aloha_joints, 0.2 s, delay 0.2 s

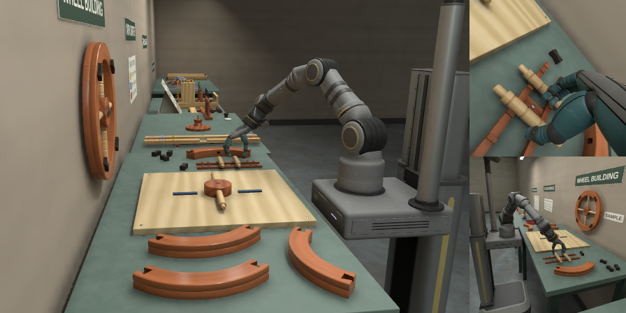R joints 70 43 8 79 39 48 -89, 371 -424 50, 0 1 -100, 100 0 0, 45, tips 13 10 104, 18 68 105, 4 68 105. Torso joints 524. Base. Camera 600 1163 463, -13 -96 -26, -99 13 1
[1.223, 0.750, 0.133, 1.384, 0.679, 0.845, -1.555, 0.56, 0.013, 0.010, 0.104, 0.018, 0.068, 0.105, 0.004, 0.068, 0.105, 0.524, 0.000, 0.000, 0.000]

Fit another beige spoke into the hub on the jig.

[1.225, 0.753, 0.136, 1.392, 0.683, 0.833, -1.563, 0.56, 0.013, 0.011, 0.105, 0.018, 0.069, 0.105, 0.004, 0.068, 0.105, 0.524, 0.000, 0.000, 0.000]
